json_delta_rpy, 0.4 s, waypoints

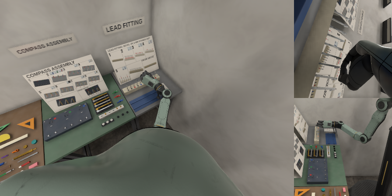R 731 183 917, 94 33 -12, -28 90 34, 0, tips 22 50 129, 26 62 130, 8 53 81, -14 50 73. Base. Head 14 56. Camera 99 18 1531, 54 14 -83, 25 -97 0

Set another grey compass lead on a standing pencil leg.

{"arm": {"position": {"x": 1.8, "y": 2.9, "z": 3.6}, "rotation": {"roll": -5.0, "pitch": 8.9, "yaw": 0.3}, "thumb": {"thumb_x": 0.9, "thumb_y": 3.4, "thumb_z": -2.1}, "index": {"index_x": 0.3, "index_y": -1.9, "index_z": -0.9}, "middle": {"middle_x": -0.2, "middle_y": 0.1, "middle_z": -0.5}, "ring": {"ring_x": 0.0, "ring_y": -0.1, "ring_z": -0.5}}, "base": {"forward": 0.3, "left": 0.0, "turn_left": 0.0}}
